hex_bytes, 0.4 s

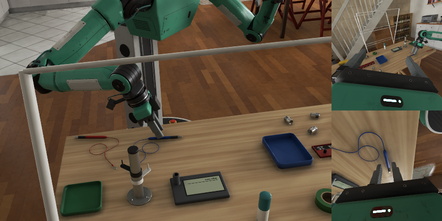R -54 608 846, 39 92 0, -3 1 100, 27. L 362 312 1191, -33 7 -94, -89 30 34, 110. Camera 642, -3 53 85, 100 5 0

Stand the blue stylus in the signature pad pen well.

82F823867800800800CFF800800800800800800000
